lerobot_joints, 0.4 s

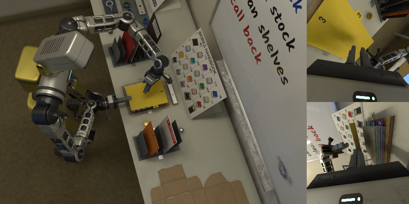R joints 23 24 -90 104 -69 -62 9, 379 40 80, 91 41 -4, -4 -2 -100, 0. L joints 75 31 -83 77 107 -80 11, 467 81 140, -26 -43 -87, -44 -75 50, 15. Torso joints 396. Base. Camera 501 -643 1916, 1 35 -94, 99 15 6
{"right_j1.pos": 23.4, "right_j2.pos": 24.1, "right_j3.pos": -89.9, "right_j4.pos": 104.0, "right_j5.pos": -68.5, "right_j6.pos": -61.5, "right_j7.pos": 8.9, "right_grip.pos": 0, "left_j1.pos": 74.7, "left_j2.pos": 31.5, "left_j3.pos": -82.5, "left_j4.pos": 77.4, "left_j5.pos": 106.8, "left_j6.pos": -80.0, "left_j7.pos": 11.3, "left_grip.pos": 14, "t1.pos": 396.5, "forward.pos": 0.0, "left.pos": 0.0, "turn_left.pos": 0.0}

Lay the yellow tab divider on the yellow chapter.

{"right_j1.pos": 23.1, "right_j2.pos": 22.8, "right_j3.pos": -90.0, "right_j4.pos": 103.4, "right_j5.pos": -68.5, "right_j6.pos": -61.9, "right_j7.pos": 8.1, "right_grip.pos": 0, "left_j1.pos": 74.7, "left_j2.pos": 35.6, "left_j3.pos": -81.1, "left_j4.pos": 81.9, "left_j5.pos": 107.0, "left_j6.pos": -79.6, "left_j7.pos": 8.9, "left_grip.pos": 14, "t1.pos": 396.5, "forward.pos": -0.1, "left.pos": 0.0, "turn_left.pos": 0.0}
